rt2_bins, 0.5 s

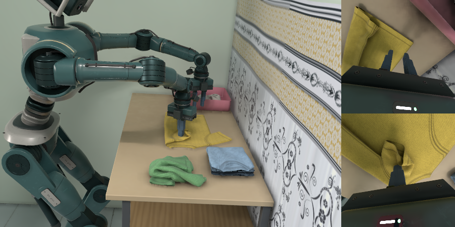R 498 21 23, 3 0 -100, 84 -54 3, 0. L 593 237 77, 0 0 -100, 95 31 0, 29. Base. Camera 337 -1340 646, 8 93 -37, 100 -6 6

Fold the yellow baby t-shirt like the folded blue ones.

0 165 124 128 129 120 128 255 138 129 119 128 129 85 192 128 128 128
